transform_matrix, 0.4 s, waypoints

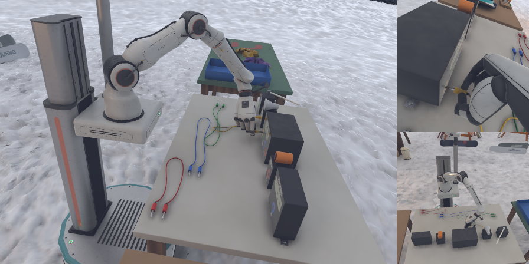R 657 257 35, 33 6 -94, -10 -99 -10, 0, tips 25 53 154, 26 81 156, 9 64 90, -14 60 80, -31 59 72. Base. Camera 459 -956 716, -6 86 -51, 99 12 8
matrix: 0.940 -0.105 0.326 0.657 -0.130 -0.990 0.057 0.257 0.317 -0.096 -0.944 0.035; gripper: 0.000; thumb: 0.025 0.053 0.154; index: 0.026 0.081 0.156; middle: 0.009 0.064 0.090; ring: -0.014 0.060 0.080; little: -0.031 0.059 0.072
base: 0.000 0.000 0.000

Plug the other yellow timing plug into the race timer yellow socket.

matrix: 0.939 -0.105 0.328 0.658 -0.130 -0.990 0.058 0.257 0.318 -0.097 -0.943 0.036; thumb: 0.026 0.064 0.149; index: 0.028 0.070 0.151; ring: -0.014 0.060 0.079
